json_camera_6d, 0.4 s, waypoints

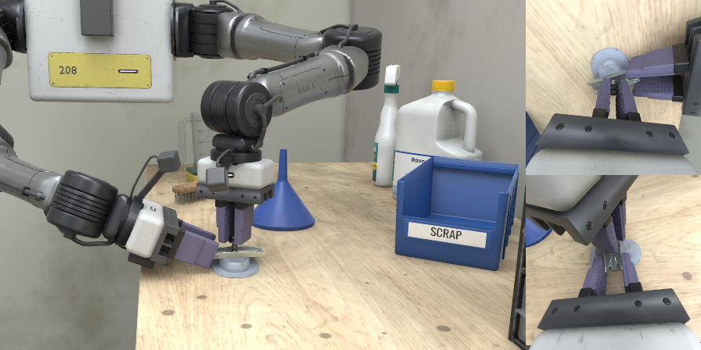R -81 102 781, 89 37 26, 20 19 -96, 27. L -39 80 786, -2 98 19, -93 -9 35, 13. Camera 277, 2 -98 -19
{"right": {"position": [-0.081, 0.102, 0.781], "rotation": [0.405, -0.909, -0.096, 0.198, 0.190, -0.962], "gripper": 0.027}, "left": {"position": [-0.039, 0.080, 0.786], "rotation": [-0.358, 0.166, -0.919, -0.934, -0.087, 0.348], "gripper": 0.013}}

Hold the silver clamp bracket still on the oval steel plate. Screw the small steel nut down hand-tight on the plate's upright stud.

{"right": {"position": [-0.082, 0.102, 0.782], "rotation": [0.406, -0.909, -0.097, 0.196, 0.190, -0.962], "gripper": 0.022}, "left": {"position": [-0.040, 0.086, 0.790], "rotation": [-0.979, 0.017, -0.203, -0.202, -0.192, 0.960], "gripper": 0.009}}
